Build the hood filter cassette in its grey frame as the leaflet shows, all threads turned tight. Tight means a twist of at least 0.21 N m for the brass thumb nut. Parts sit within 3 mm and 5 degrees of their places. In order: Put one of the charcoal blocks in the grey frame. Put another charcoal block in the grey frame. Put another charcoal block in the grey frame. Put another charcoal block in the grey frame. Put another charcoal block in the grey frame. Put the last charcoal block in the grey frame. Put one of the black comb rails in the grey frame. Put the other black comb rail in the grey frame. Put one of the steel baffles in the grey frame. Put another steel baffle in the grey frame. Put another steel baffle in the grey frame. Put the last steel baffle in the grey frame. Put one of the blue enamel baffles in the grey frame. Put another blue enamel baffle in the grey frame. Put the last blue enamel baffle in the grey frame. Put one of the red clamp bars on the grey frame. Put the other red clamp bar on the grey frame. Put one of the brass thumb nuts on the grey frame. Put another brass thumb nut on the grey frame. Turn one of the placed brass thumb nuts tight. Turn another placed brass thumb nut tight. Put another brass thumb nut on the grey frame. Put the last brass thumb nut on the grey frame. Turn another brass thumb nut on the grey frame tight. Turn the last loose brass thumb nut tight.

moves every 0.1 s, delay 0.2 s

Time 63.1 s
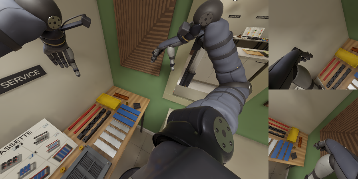C543 R537555357500600500429500570096t515488623i521606624m504606625r487607622l472604602e605564321 L433551338500600500571500429096t515512623i521394624m504394625r487393622l472396602e411525253 E455543

B500500517
B500500517
B500500517
B500500517
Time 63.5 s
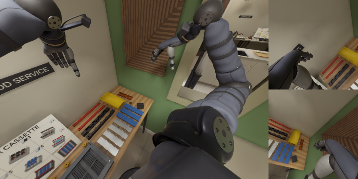C543 R536555357500600500429500570096t515488623i521606624m504606625r487607622l472604602e606564321 L433551338500600500571500429096t515512623i521394624m504394625r487393622l472396602e411525253 E455543

B500500517
B500500517
B500500517
B500500516
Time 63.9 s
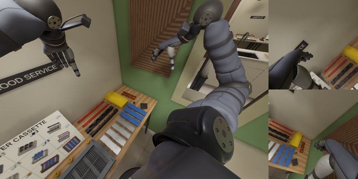C543 R537555357500600500429500570096t515488623i521606624m504606625r487607622l472604602e605564321 L433551338500600500571500429096t515512623i521394624m504394625r487393622l472396602e410525253 E455543

B500500515
B500500514
B500500513
B500500512
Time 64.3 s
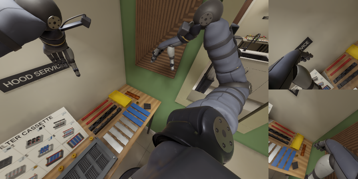C543 R537555357500600500429500570096t515488623i521606624m504606625r487607622l472604602e606564321 L433551338500600500571500429096t515512623i521394624m504394625r487393622l472396602e411525253 E455543

B500500511
B500500510
B500500508
B500500507
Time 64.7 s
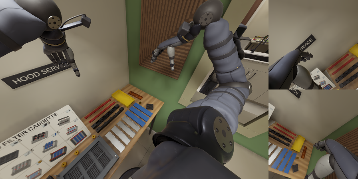C543 R537555357500600500429500570096t515488623i521606624m504606625r487607622l472604602e606564321 L433551338500600500571500429096t515512623i521394624m504394625r487393622l472396602e411525253 E455543

B500500505
B500500504
hold
B500500501
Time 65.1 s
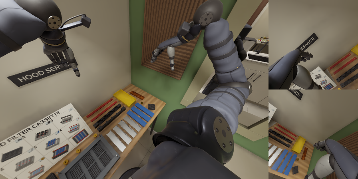C543 R537555357500600500429500570096t515488623i521606624m504606625r487607622l472604602e606564321 L433551338500600500571500429096t515512623i521394624m504394625r487393622l472396602e411525253 E455543

hold
hold
hold
hold
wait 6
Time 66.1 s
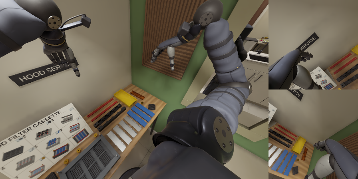C543 R537555357500600500429500571096t515488623i521606624m504606625r487607622l472604602e606564321 L433551338500600500571500429096t515512623i521394624m504394625r487393622l472396602e411525253 E455543

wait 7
E507504
E529517
E560534
E584547
E590551
E574542
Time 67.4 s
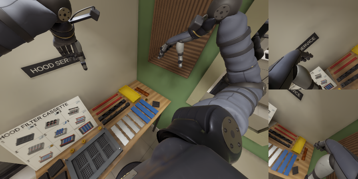C545 R545554354500600500434500575096t515488623i521606624m504606625r487607622l472604602e611563314 L440551343500600500566500425096t515512623i521394624m504394625r487393622l472396602e412524260 E459545

hold
hold
hold
hold
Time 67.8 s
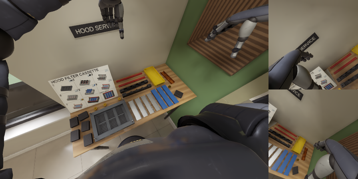C557 R587550333500600500466500594096t515488623i521606624m504606625r487607622l472604602e634559271 L486547361500600500534500406096t515512623i521394624m504394625r487393622l472396602e429521293 E481557

hold
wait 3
Li499500500m500513500r500505501
Li497500500m500539491r500528499l501515506
Li495500500m501556468r501560477l505546502
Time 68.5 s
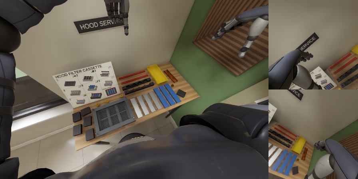C558 R590550331500600500468500595096t515488623i521606624m504606625r487607622l472604602e635559268 L489546361500600500532500405096t515512623i521394624m504394625r487393622l472396602e431520295 E482558

Li495500500m502546454r502558452l507563477
Lm502523460r505533448l506547454
Lr502508468l504518458
Ll500500480
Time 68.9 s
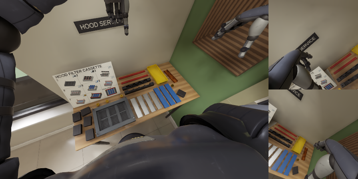C558 R590550331500600500468500595096t515488623i521606624m504606625r487607622l472604602e635559268 L489546361500600500532500405074t515512623i516395624m505451595r488452599l475443603e431520295 E482558

Lm500500498l501500496
Lr500500498l501500497
Rm500498500 Ll501500498
Ri498500500m500481499r500489501l500498501
Ri496500500m500456485r500458494l502476507 Ll500500499
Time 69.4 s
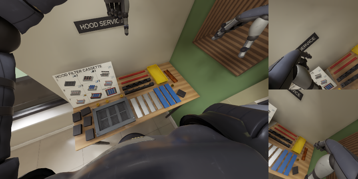C558 R590550331500600500468500595096t515488623i521606624m504606625r487607622l472604602e635559268 L489546361500600500532500405072t515512623i515395624m506457574r490460567l479462562e431520295 E482558

Ri495500500m502445462r502437467l506446496
Rm502459456r503449447l507439468
Ri498500500m502482469r502477457l505461455
Rl501489465
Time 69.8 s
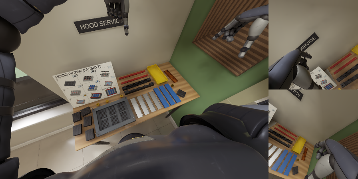C558 R590550331500600500468500595076t515488623i517605624m505553599r488550603l476563606e635559268 L489546361500600500532500405072t515512623i515395624m506456574r490460566l479461560e431520295 E482558

Rm500499494r500500496l500501484
Rm500500495r500500498l500501494
Rr500501495l501500497
Rr500500498
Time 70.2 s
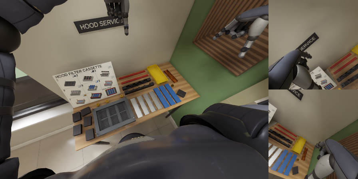C558 R590550331500600500468500595072t515488623i516605624m506543577r490540571l478539562e635559268 L489546361500600500532500405072t515512623i515395624m506456574r490460566l479461560e431520295 E482558

Rr500500498
Rr500500499
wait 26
Re499504504
Re498507508
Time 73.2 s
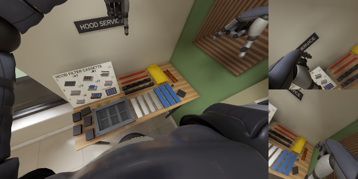C558 R590550331500600500468500595072t515488623i515605624m506544574r490540567l479539560e635559268 L489546361500600500532500405072t515512623i515395624m506456574r490460566l479461560e431520295 E482558

Re498507508
Re497506510
Re497507510
Re497507509
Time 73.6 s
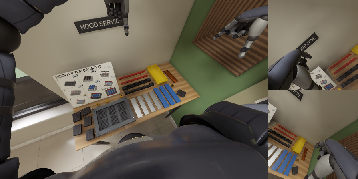C558 R590550331500600500468500595072t515488623i515605624m506544574r490540567l479539560e635561271 L489547361500600500532500405072t515512623i515395624m506456574r490460566l479461560e431520295 E482558

Re497506509
Re497507509
Re497505508
Re496507510
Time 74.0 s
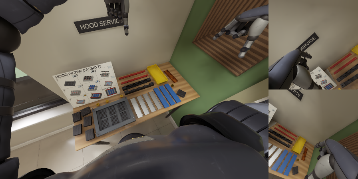C558 R590550331500600500468500595072t515488623i515606624m506544574r490540567l479539560e633564275 L489546361500600500532500405072t515512623i515395624m506456574r490460566l479461560e431520295 E482558

hold
Re496505509
R498502500500499500500t500506502i500494502e495508510 L498502498500501500500t500494502i500512502
R493508501500496500500t500512501i500489501 L495508493500503500500t500488502i500517502
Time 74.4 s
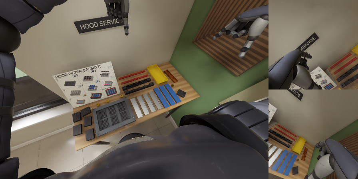C558 R590550331500600500468500595072t515488623i515606624m506544574r490540567l479539560e632567278 L489546361500600500532500405072t515512623i515395624m506456574r490460566l479461560e431520295 E482558

R485518503500492500500i500488501 L490517487500506500500t500489501i500515501
R476529504500487500500t500511500i500489500 L484528479500509500500t500489500i500510500
R470536505500483500500t500507500i500498500 L479536474500512500500t500491499i500504500
R468538506500482500500t500508501i500491501m500500499r500500499l500500499e497517491 L477538471500514500500t500496500i500501500
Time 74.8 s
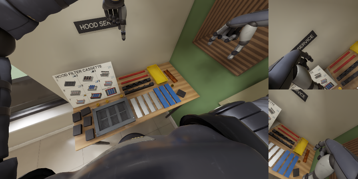C558 R585556332500600500460500592054t515499624i516593625m506544574r490540567l479539560e630571281 L486552357500600500525500403052t515501625i515411626m506456574r490460566l479461560e425523295 E482558

R468539506500482500500t500502500i500499500m501500500e498513491 L478539470499514499500t500490500i501512499m500500499r500499499l500499499
R469540506500481500500t500503500i500497500m500500501e498511493 L479539470499514500500t500496500i500502500m500500501r500500501l500499500
R469540506501481501500t500504500i500497500m500500501 L480539471499514500500t500488499i500510499m500500499r500500499l500500499
R469540507501482501500t501518499i501482499m500500497r500501498l500501498e496510500 L479539471499513500500t500501500i500495500m500500501r500500501l500500501e463524475
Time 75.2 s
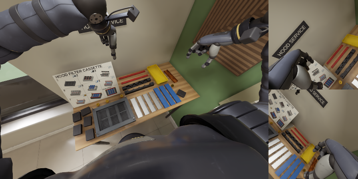C558 R572573335501600499436501577044t515506625i516587626m506544574r490540566l479539559e629578277 L477569344500600500505500400038t515491625i516420625m506456574r490460565l479461559e406534290 E482558

R469540507500482500500t500500499i499500500m500500499r500501500l500500501 L478539471500513500500e465522472
R468539507500482500500i499504499m500500501r500500501 L478539471500514500500i500493500
R468539507501482501500t499491500m500500502 L479539471499514500500
R468540507501481501500e499489516 L479539471499513500500
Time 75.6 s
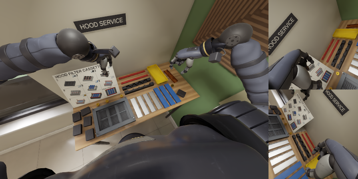C558 R557591338501600499417501556033t516514624i515580626m506544573r490541565l478539559e628580277 L467586331500600501484501401038t515490625i516417625m506457575r490460566l479461560e390545279 E482558

R470540507501482501500i500501500e493499520 L479539471500513500500
R470540508501482501500e483519523 L479539471500514500500
R469540508501482500500e474534524 L478539470500514500500
R468540508500482500500 L478539471499513499500
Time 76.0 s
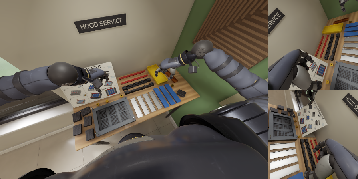C558 R545606340500600499406500534042t515508624i515585625m506544574r490540566l478539560e627577284 L460602320500600500467500406040t515491625i515415625m506456575r490460566l479461560e377556263 E482558

R467540507500481500500 L478539471499513499500
R468540506501481500500 L479539471500514500500
R469539506501482500500 L479539471500514500500
R470539506500482500500 L479539471500513500500
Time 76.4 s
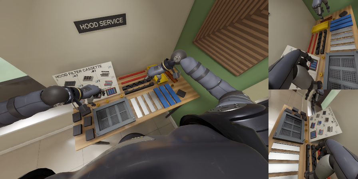C558 R529626343500600500400500502042t515508624i515586625m506544574r490540566l478539560e613593294 L449621305500600500446500416040t515491625i515415625m506456575r490460566l479461560e369562243 E482558

R470539507500482501500 L479539471500513500500
R470538506500483501500 L479539471500514500500e497496475
R474532505501485500500 L478540471500514500500
R482522504501489500500 L478539471500514500500
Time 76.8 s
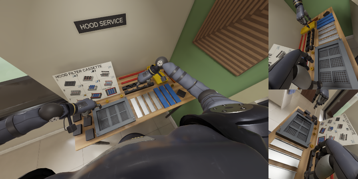C558 R517642346500600499403500478042t515508624i515586625m506544574r490540566l478539560e597603302 L441636294500600500431500427040t515491625i515415625m506456575r490460566l479461560e366564227 E482558

R490513502501494500500 L479539470500514500500
L479539471500514500500
R500501500 L480538471500514501500
L480536472500513501500
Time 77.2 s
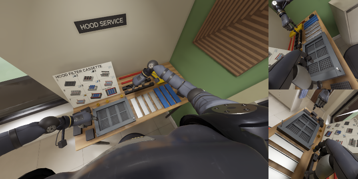C558 R509653347500600500408500461042t515508624i515586625m506544574r490540566l478539560e586607306 L431656279501600500416501445040t515491625i515415625m506456575r490460566l479461560e366563220 E482558

L482532476500512500500
L487523484500509500500
L493513491500505500500
L498505496
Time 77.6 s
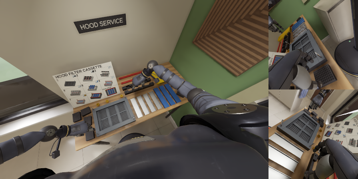C558 R509653347500600500408500461042t515508624i515586625m506544574r490540566l478539560e586607306 L422671268500600500408500461040t515491625i515415625m506456575r490460566l479461560e366566217 E482558

L501500499500501500500
hold
hold
L499503502
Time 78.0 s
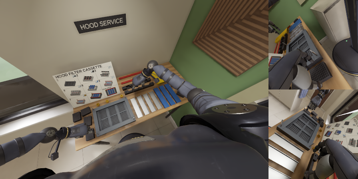C558 R509653347500600500408500461042t515508624i515586625m506544574r490540566l478539560e586607306 L421674266500600499407500464040t515491625i515415625m506456575r490460566l479461560e367567217 E482558

L499508503501500500500
L500513502
L500515500
L500511500
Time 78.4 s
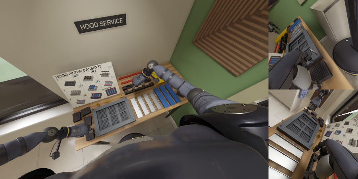C558 R509653347500600500408500461042t515508624i515586625m506544574r490540566l478539560e586607306 L421676267500600500407500464040t515491625i515415625m506456575r490460566l479461560e367568218 E482558

L500507500t500495500i500505501
Lt500494500
L500501500500501501500i500505500
Lt500501500i500501500
